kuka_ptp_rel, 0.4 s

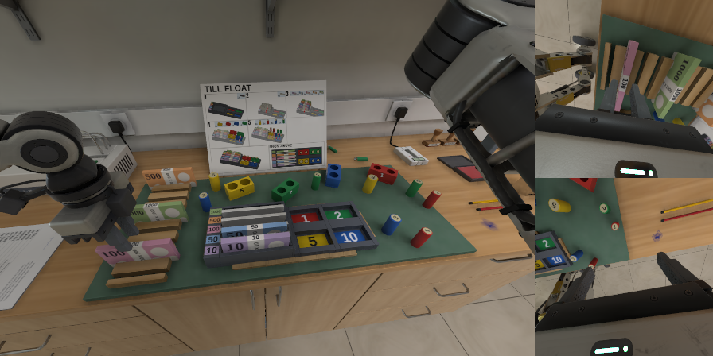R joints 110 0 90 83 70 93 97, 381 -527 221, 0 0 -100, 0 -100 0, 110. L joints 122 56 -125 123 101 -74 -31, 365 227 108, 0 0 -100, 100 -1 0, 23. Torso joints 433. Base. Camera 124 -11 435, 76 -10 -65, -13 -99 0

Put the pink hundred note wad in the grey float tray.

R: PTP_REL {A1 -0.01, A2 -0.04, A3 -0.01, A4 -0.02, A5 0.00, A6 0.01, A7 0.05}
L: PTP_REL {A1 -1.35, A2 -0.19, A3 -0.48, A4 -0.21, A5 -1.33, A6 1.12, A7 0.21}
